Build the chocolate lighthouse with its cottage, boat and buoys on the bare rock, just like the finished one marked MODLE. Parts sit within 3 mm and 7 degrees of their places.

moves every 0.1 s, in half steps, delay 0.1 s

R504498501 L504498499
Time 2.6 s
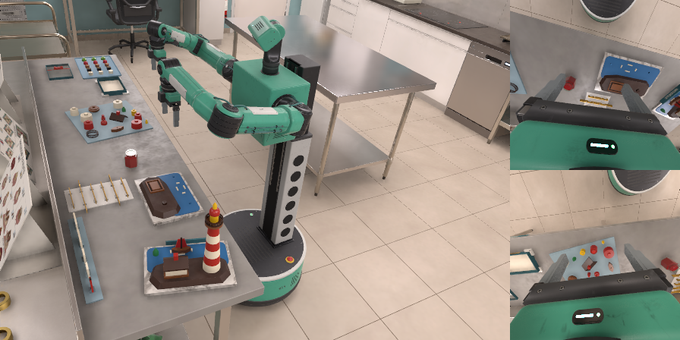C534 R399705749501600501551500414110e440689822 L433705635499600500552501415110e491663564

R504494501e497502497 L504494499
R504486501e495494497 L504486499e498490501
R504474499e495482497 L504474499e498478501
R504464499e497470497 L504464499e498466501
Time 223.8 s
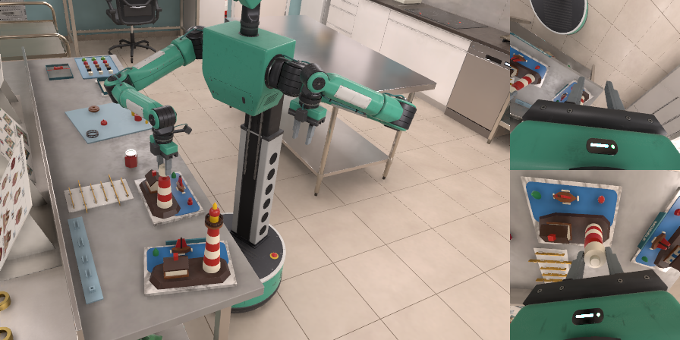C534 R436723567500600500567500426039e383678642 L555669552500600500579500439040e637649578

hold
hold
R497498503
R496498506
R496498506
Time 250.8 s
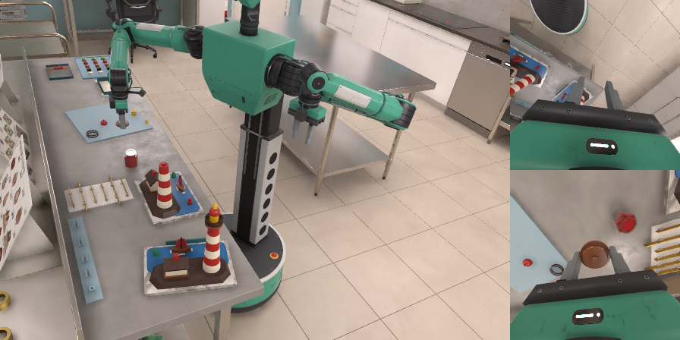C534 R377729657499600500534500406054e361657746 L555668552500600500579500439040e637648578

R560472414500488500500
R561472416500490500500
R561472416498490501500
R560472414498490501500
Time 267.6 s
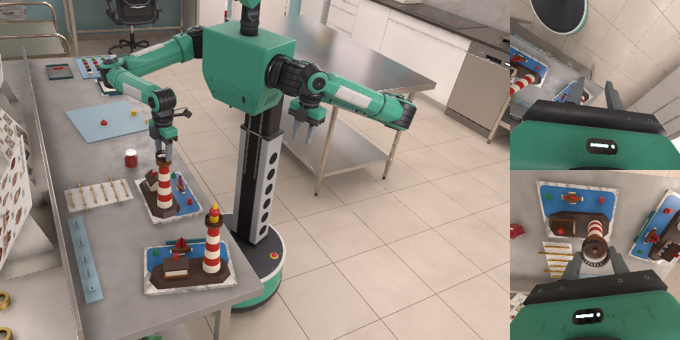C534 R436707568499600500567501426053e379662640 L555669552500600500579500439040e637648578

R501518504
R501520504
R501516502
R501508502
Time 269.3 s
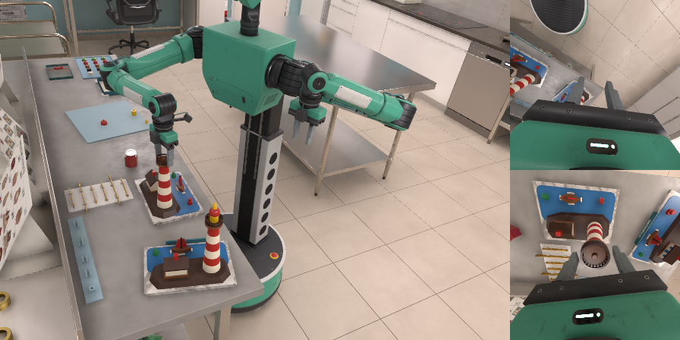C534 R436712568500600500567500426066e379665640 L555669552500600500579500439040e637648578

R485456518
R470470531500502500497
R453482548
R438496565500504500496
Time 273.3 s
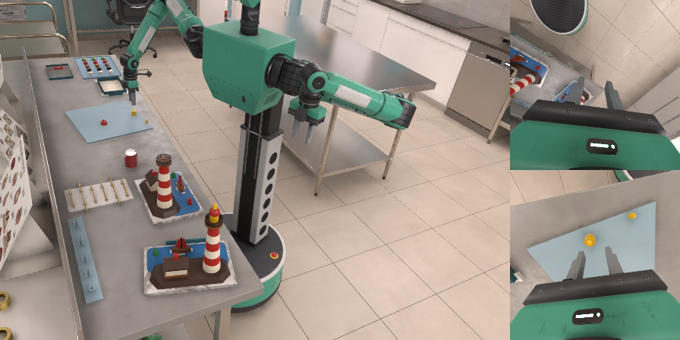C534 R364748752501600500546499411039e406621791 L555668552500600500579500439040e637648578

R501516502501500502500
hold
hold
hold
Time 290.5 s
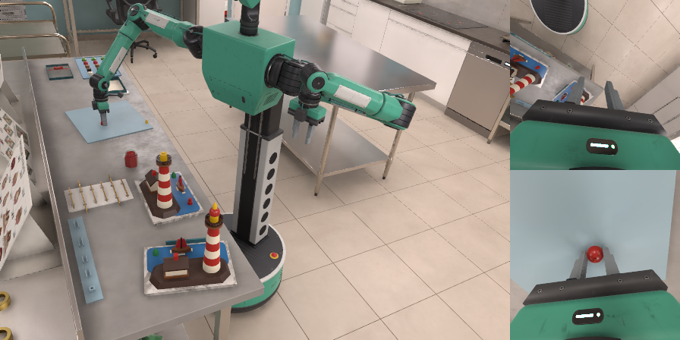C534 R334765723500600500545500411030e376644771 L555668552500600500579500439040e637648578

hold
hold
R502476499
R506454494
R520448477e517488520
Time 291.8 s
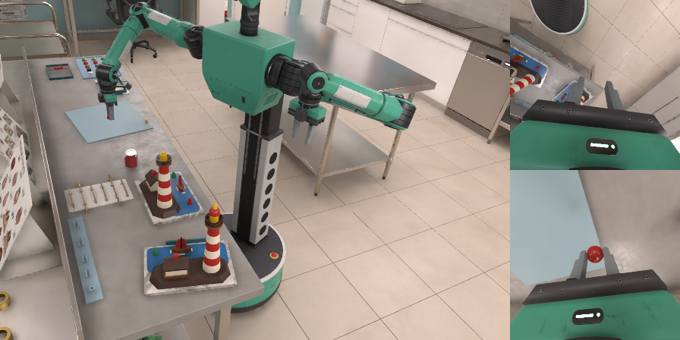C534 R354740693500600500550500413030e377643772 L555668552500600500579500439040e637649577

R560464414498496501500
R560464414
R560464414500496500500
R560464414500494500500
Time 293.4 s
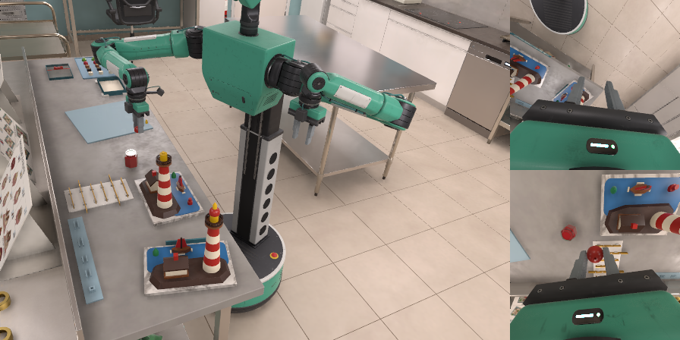C534 R405710615499600500560501420030e354663695 L555669552500600500579500439040e637649578

R559464417
R559464417497496499500
R561464416497496499500
R559466417498496501500
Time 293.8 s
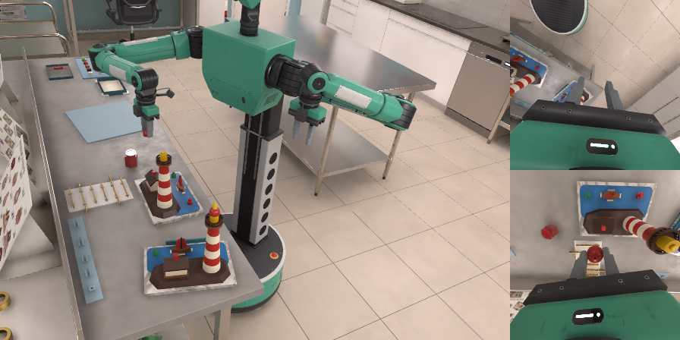C534 R417702596500600500563501422030e360660670 L555669552500600500579500439040e637649578

R559468417498496501500
R557474418498494501500
R554480423
R544488437499496498500
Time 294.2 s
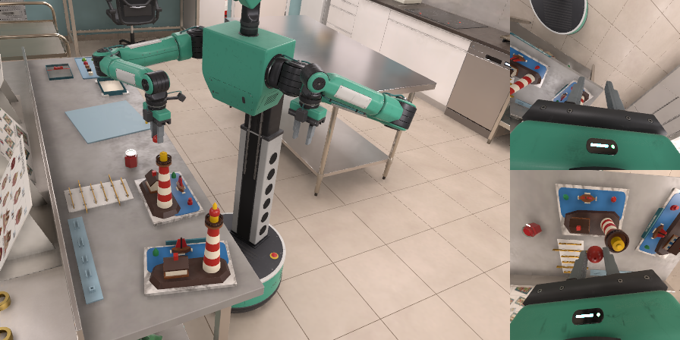C534 R430696577499600500566501425030e371656649 L555669552500600500579500439040e637649578

R532496456
R516510478
R504520494
R501516502498500501500
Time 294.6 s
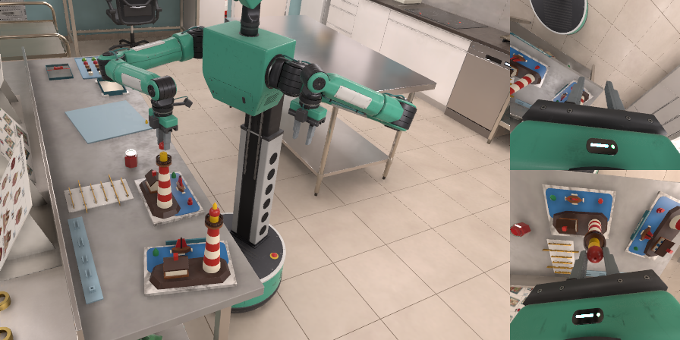C534 R436697568500600500567501425030e379655639 L555669552500600500579500439040e637649578

R499504503
hold
hold
hold
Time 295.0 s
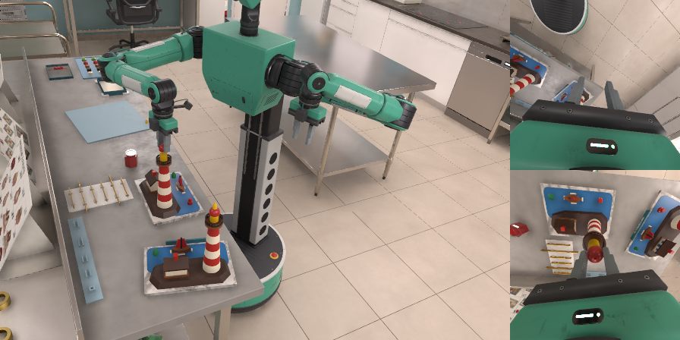C534 R436699567499600500567500425030e379656639 L555669552500600500579500439040e637649578

hold
R497498505
R496496506
hold
R499498504
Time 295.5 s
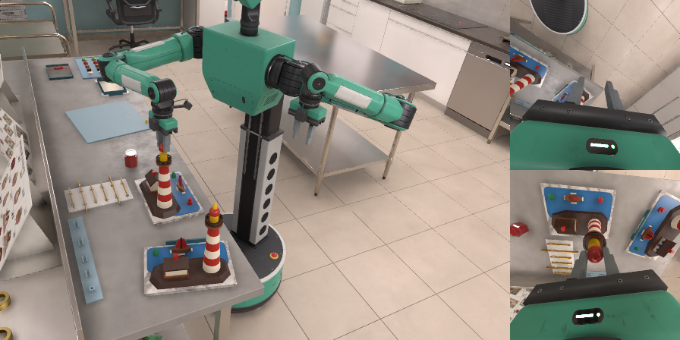C534 R436699568499600500567500425030e379656639 L555669552500600500579500439040e637649578

hold
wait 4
R502504506
R502512506
R502516506
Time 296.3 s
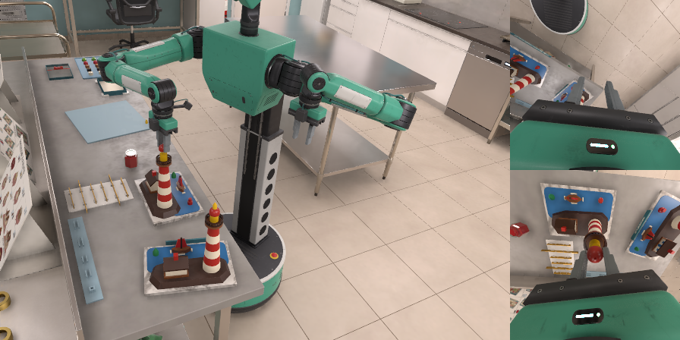C534 R436699568499600500567500425030e379656639 L555669552500600500579500439040e637649578

R499514504499500498500
R499512504
R499512504
hold
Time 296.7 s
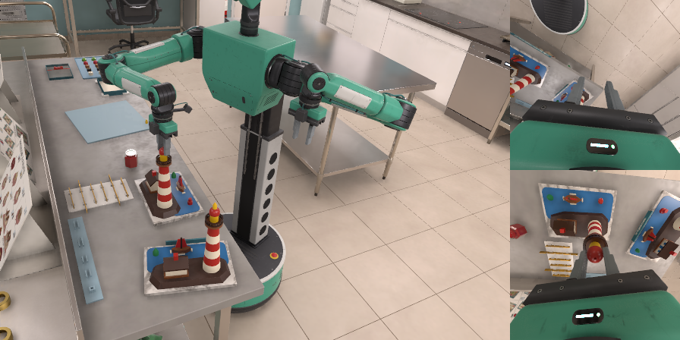C534 R436703568500600500567500425030e378658640 L555669552500600500579500439040e637649578

R501502502
R501502502
hold
hold
R499502503500500500513
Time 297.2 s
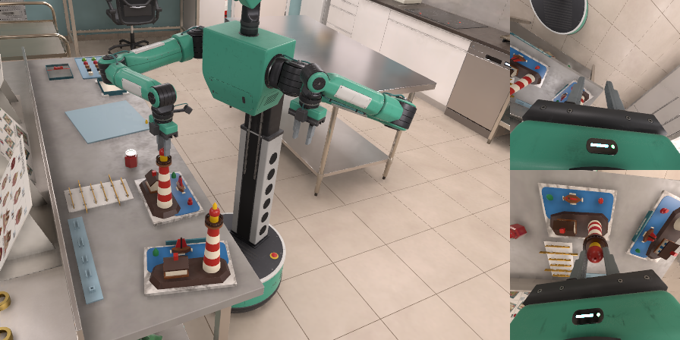C534 R436703568500600500567500425030e379659640 L555669552500600500579500439040e637649578

hold
hold
hold
hold
hold
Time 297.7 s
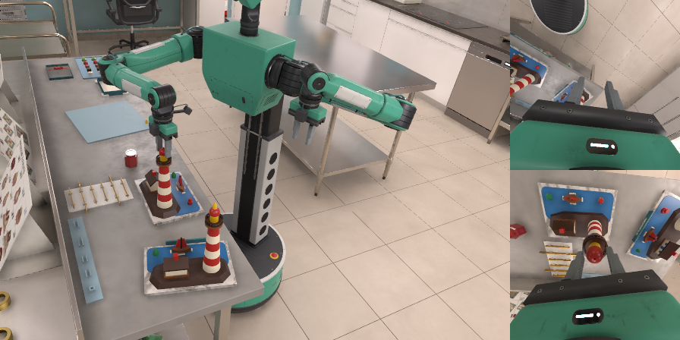C534 R436704568500600500567500425043e379659640 L555669552500600500579500439040e637649578

R499476504
R497452505
R490444514
R475452527500500500497
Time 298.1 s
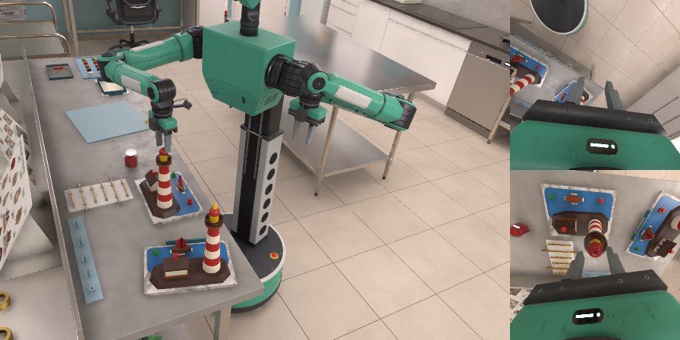C534 R436697568500600500567500425043e378656639 L555669552500600500579500439040e637649578

R454472545
R437494563
R431514576
R431526582500500500496
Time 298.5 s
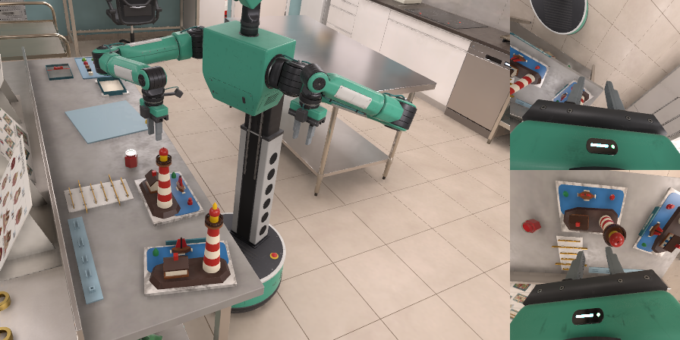C534 R425693579500600500567500425040e371653649 L555669552499600500579500439040e637649578

R433530584
R435530583
R436532585
R438532584
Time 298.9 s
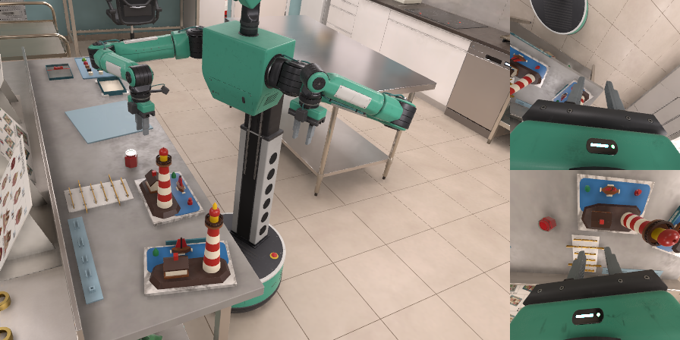C534 R411700597500600499567500425036e360657670 L555669552499600500579500439040e637649578

R439534588
R444532591500500500497
R447534594
R452532594500500500497
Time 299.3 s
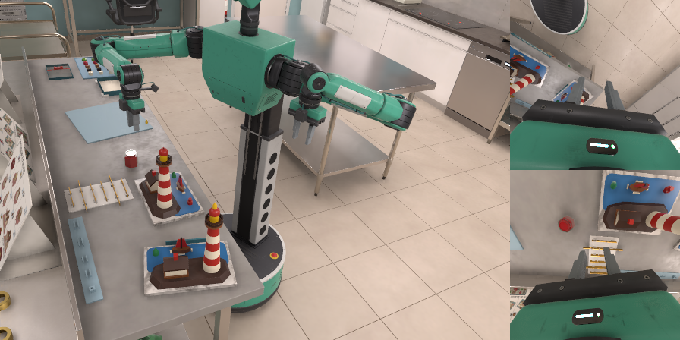C534 R398707616500600499567499425033e354660694 L555669552499600500579500439040e637649578

R458534596
R463534597
R464534599
R466534600503500501496
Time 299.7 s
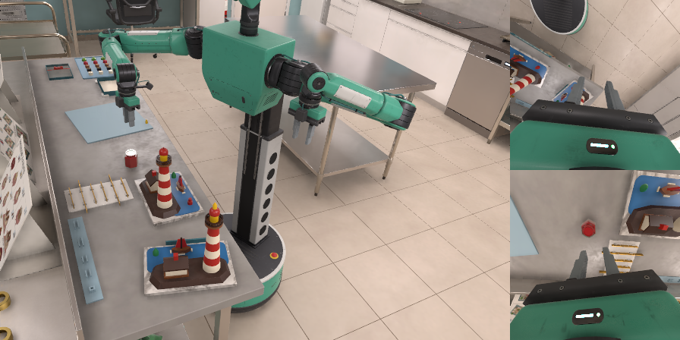C534 R389715637500600499567499425030e354660720 L555668552500600500579500439040e637649578

R469536601
R472534600
R475534601500500500500
R479534602
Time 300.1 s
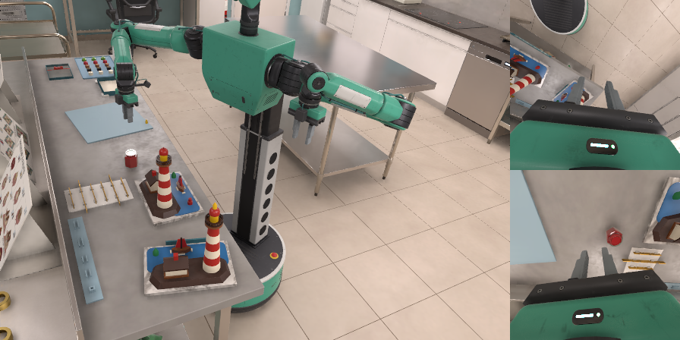C534 R382723659500600500567500425026e361656745 L555668552500600500579500439040e637649578

R486534604
R491534606
R497532604
R502532605e564452571
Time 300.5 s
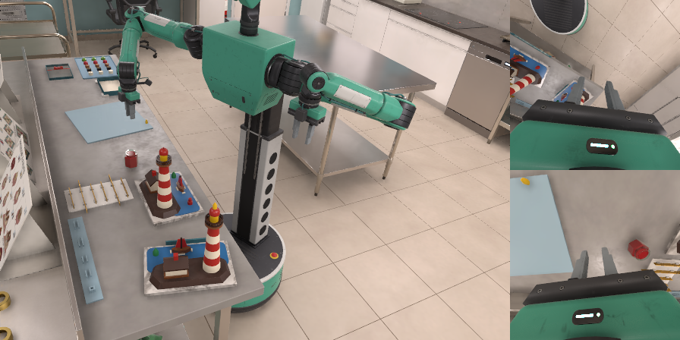C534 R379731682500600500567500426026e373646767 L555668552500600500579500439040e637649578

R507532603
R510532604
R510532604
R510532606e559448537
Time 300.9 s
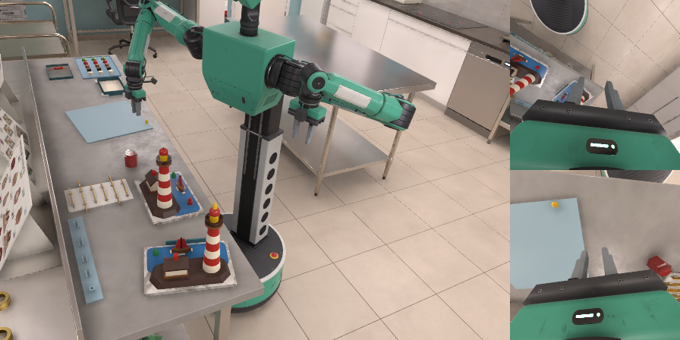C534 R381738705500600500567500425026e387635781 L555668552500600500579500439040e636649577

R512532604e555454532
R511532602e548458524
R509530590e534466514
R506526570e522478508
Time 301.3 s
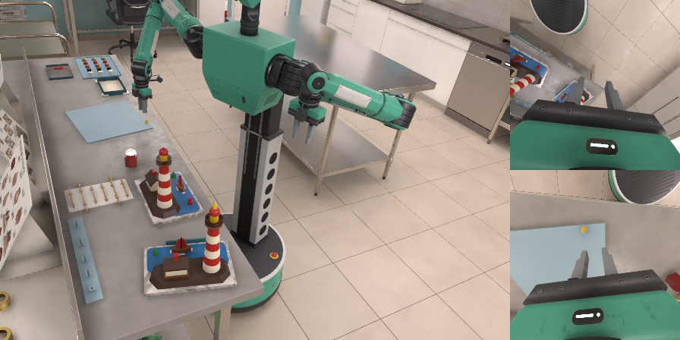C534 R383745727499600500567500425026e399624788 L555668552500600500579500439040e636648577

R503526541e502496499
R501526516e491512497
R501516504
hold
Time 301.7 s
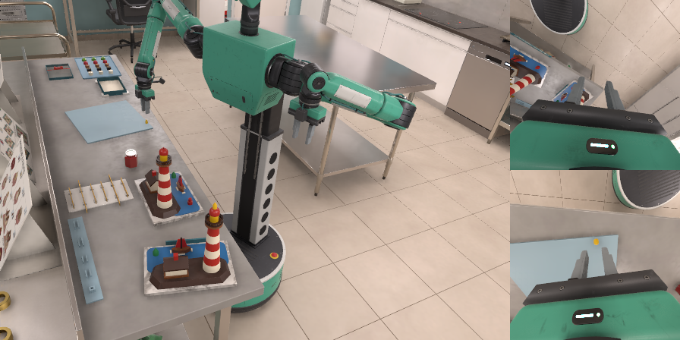C534 R384751735500600500567500425026e400622788 L555668552500600500579500439040e637648577

R502500499
hold
hold
R501498502
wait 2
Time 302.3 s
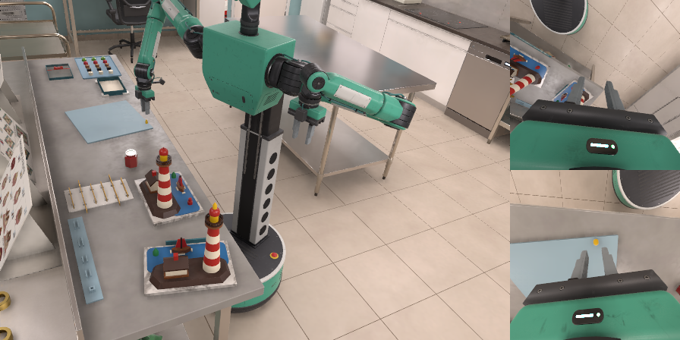C534 R384751735499600500567500425026e400623788 L555668552500600500579500439040e636648577

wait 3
R502500499
hold
R502500499
hold
hold
R504518501499500498500
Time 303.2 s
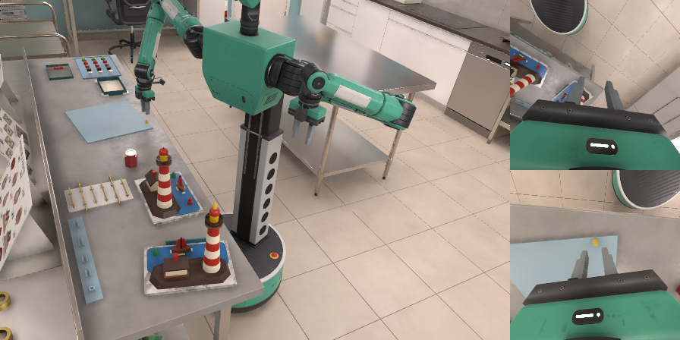C534 R384752734500600500567500425026e400623788 L555668552500600500579500439040e637648577

R508538499
R504550501
R502550499
R500540500
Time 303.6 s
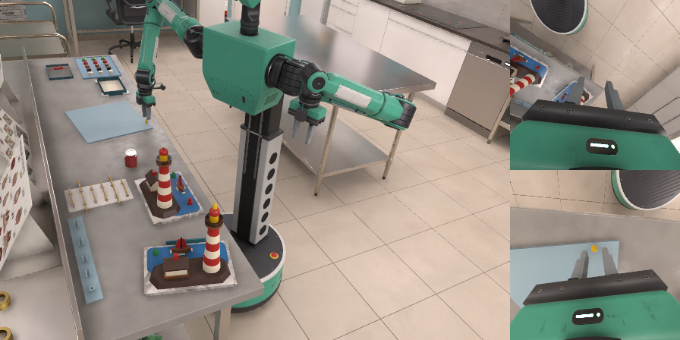C534 R385760734500600500567500425026e394628786 L555668552500600500579500439040e637648577

R503526501
R503512501
R503502501
hold
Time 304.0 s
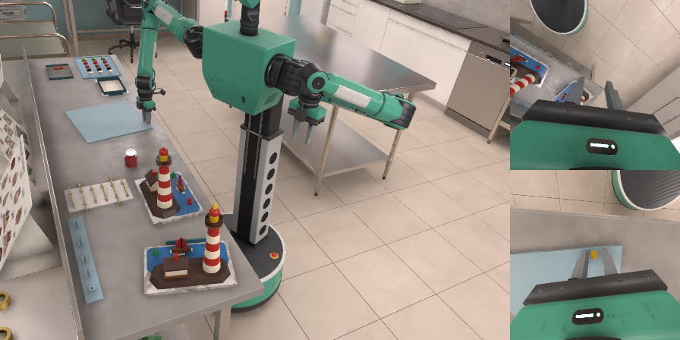C534 R385765734500600500567500425026e390632783 L555668552500600500579500439040e636648577

R501498502500500500474
hold
hold
hold
hold
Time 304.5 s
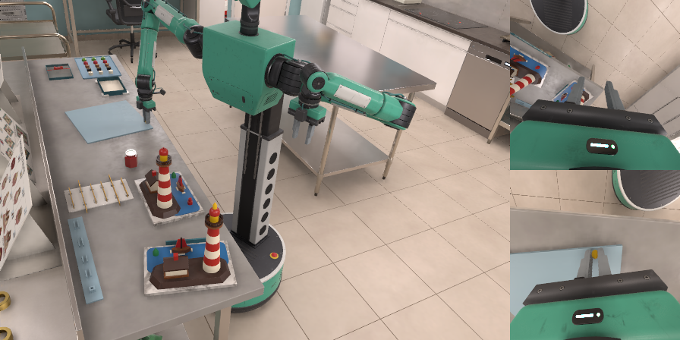C534 R385765734500600500567500425012e390632783 L555668552500600500579500439040e637648577

hold
R500478500e519490513
R500456494
R497444472
R491442448
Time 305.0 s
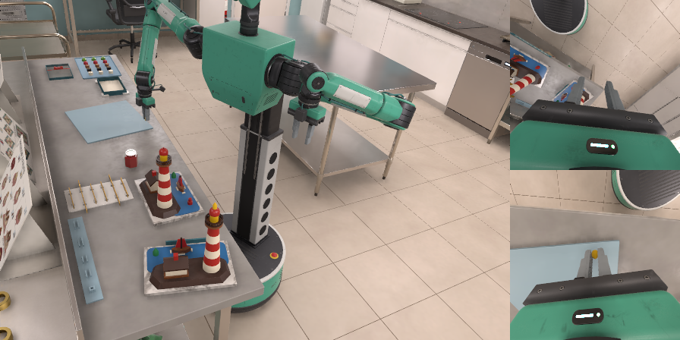C534 R385759733500600500567500425012e393630785 L555668552500600500579500439040e636649577

R485440429
R483440417
R486442408
R489448405e463538479
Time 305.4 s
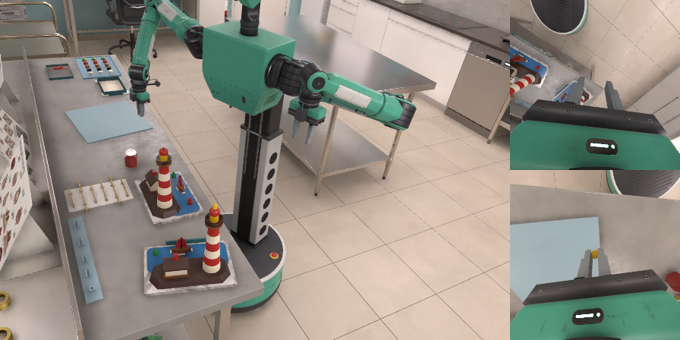C534 R381746716501600500567500425012e393629785 L555668552500600500579500439040e636649577

R492454401e454548469
R496460400e445552455
R500462399
R502462398
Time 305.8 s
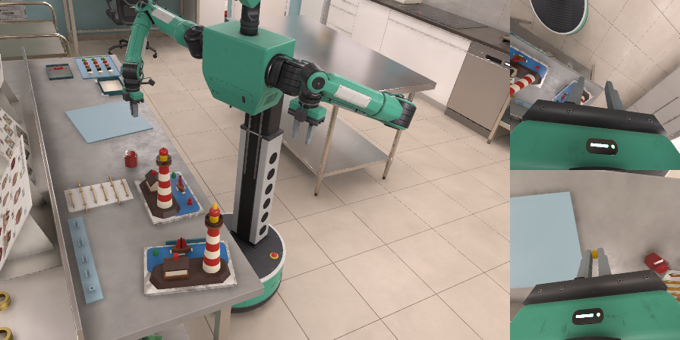C534 R380736694501600500567499425012e383639778 L555669552500600500579500439040e637648577

R505462397
R509464400
R514462398
R519462401
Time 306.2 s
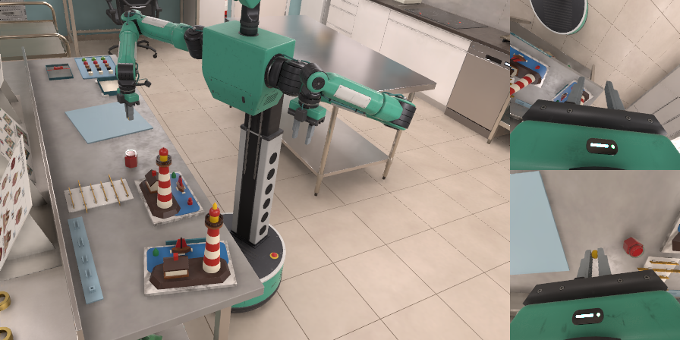C534 R381728671501600500567499425012e369649762 L555668552500600500579500439040e637649577

R524462401
R528462402
R533462403e462516382
R533460403e470510379
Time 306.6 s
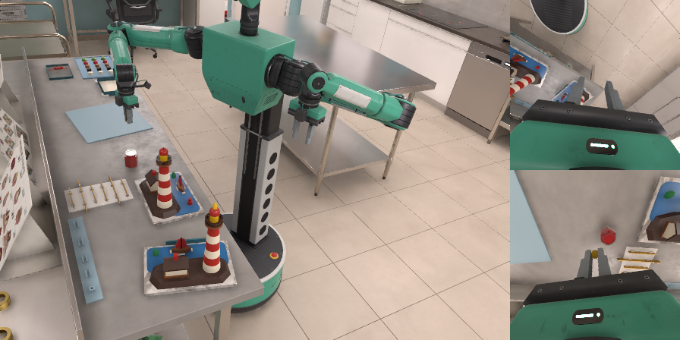C534 R386720649501600500567499425012e358657739 L555668552500600500579500439040e637649578

R533460404
R536462406
R540462406
R545462409
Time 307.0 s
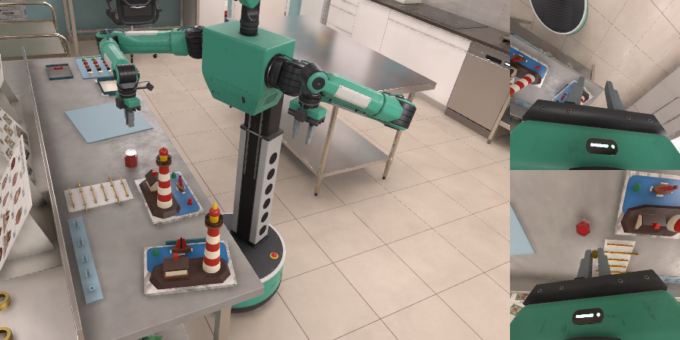C534 R393712627501600500567500425012e353659713 L555669552500600500579500439040e637648578

R550462409
R553462413
R557462418
R560464421e527482392
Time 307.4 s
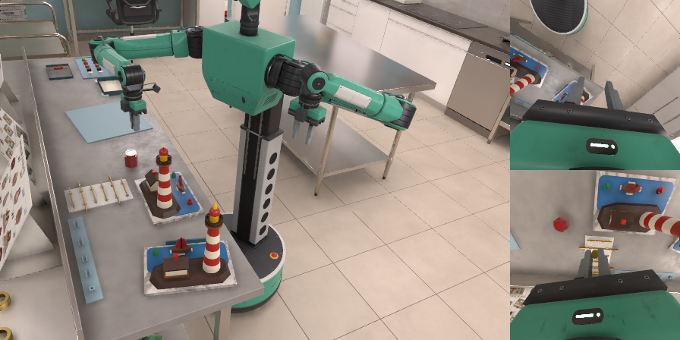C534 R404704607501600500567500425012e355659687 L555669552500600500579500439040e637649578

R564462420
R564462421
R565464423
R565466423
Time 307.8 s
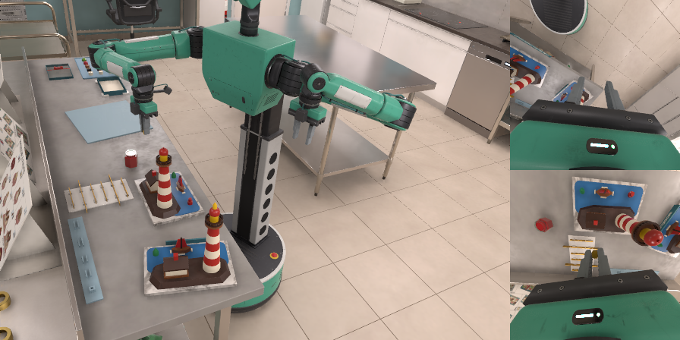C534 R417696588501600500567500425012e362655664 L555669552500600500579500439040e637649578

R566472427
R564478434
R557486449
R543496464
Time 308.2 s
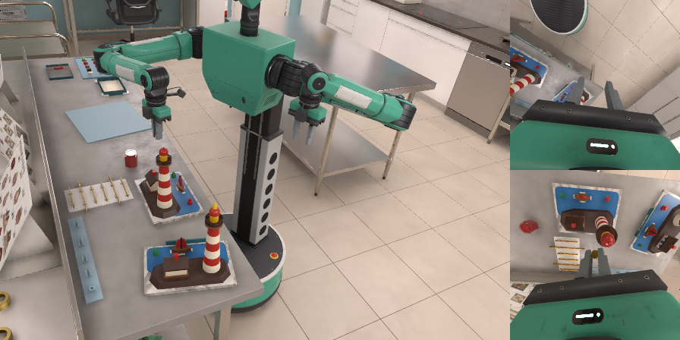C534 R432691572500600500567500425012e373651645 L555669552500600500579500439040e637649578

R523510482
R507518496
R499514504
R499504504
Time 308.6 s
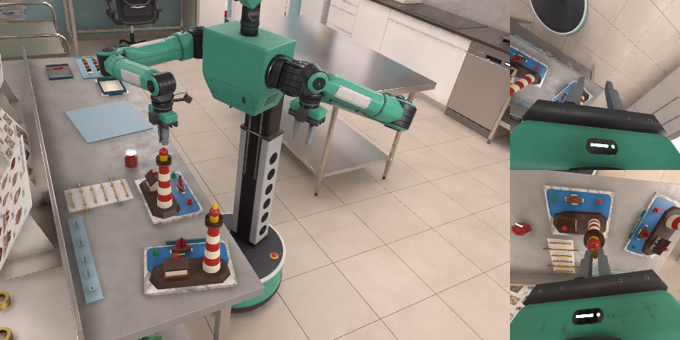C534 R436693568500600500567500425012e379651639 L555669552500600500579500439040e637649578

hold
hold
hold
hold
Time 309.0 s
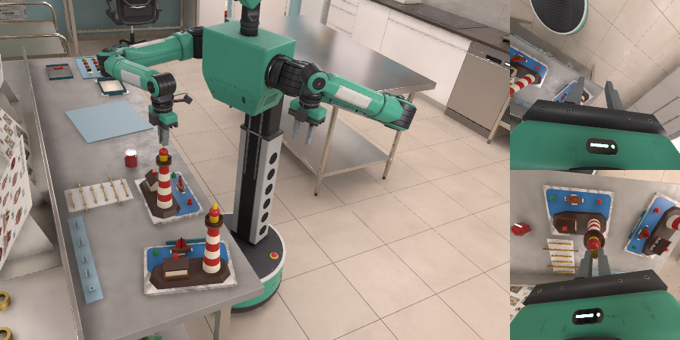C534 R436693568500600500567499425012e379652639 L555669552499600500579500439040e637649578

R497498505
R496498506
hold
hold
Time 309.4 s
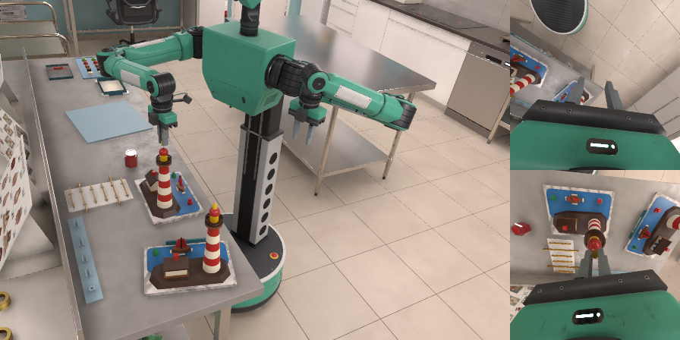C534 R436693568501600500567499425012e378652639 L555669552500600500579500439040e637649578

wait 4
R499504504501500502500
R502512506
R502516506
R501514504
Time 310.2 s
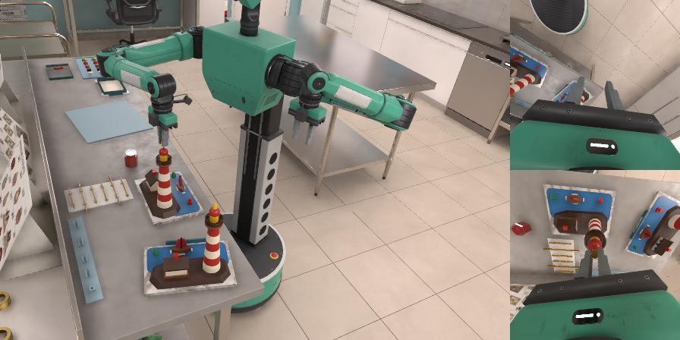C534 R436695568500600500567500425012e378652639 L555669552500600500579500439040e637649578

R499512503
R499512503
hold
hold
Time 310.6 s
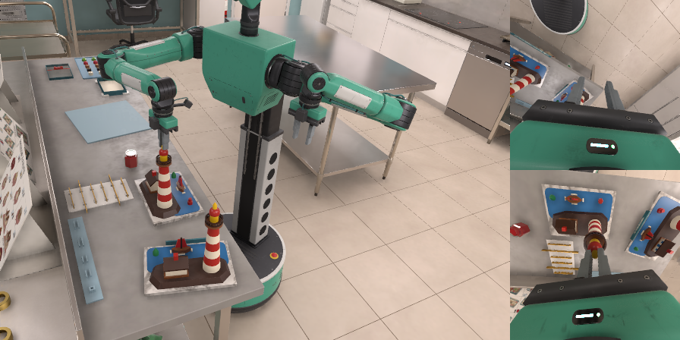C534 R436698568500600500567500425012e378654639 L555669552500600500579500439040e637649578

hold
R499504504500500500512
hold
hold
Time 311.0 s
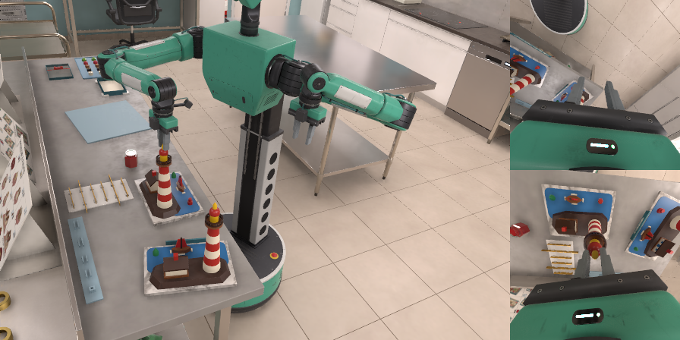C534 R436698568500600500567500426024e378654639 L555669552500600500579500439040e637649578

hold
R499498504
hold
hold
hold
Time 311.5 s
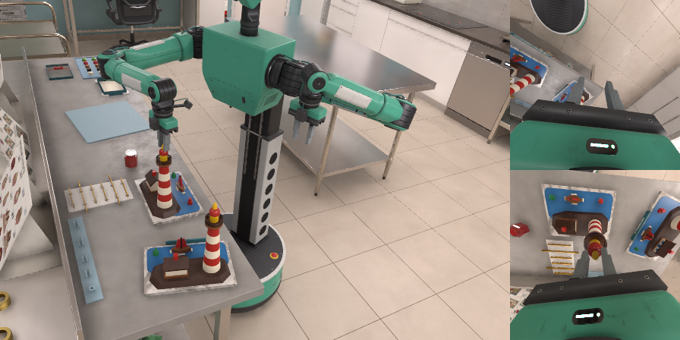C534 R436698568500600500567500426024e378654639 L555669552500600500579500439040e637649578

R499478503
R499458504500500500503
R494444515
R489444529500498500507
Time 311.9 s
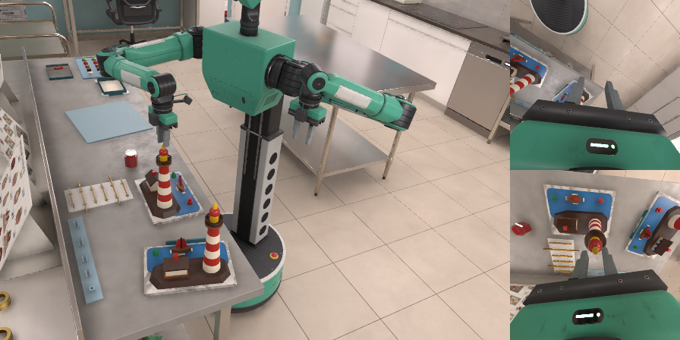C534 R436693568500600500567500425027e378652639 L555669552500600500579500439040e637649578

R477454552500496500500e470450535 Le499498498
R467466572500494500509e457452554
R459470585500494500500
R458474590500492500508
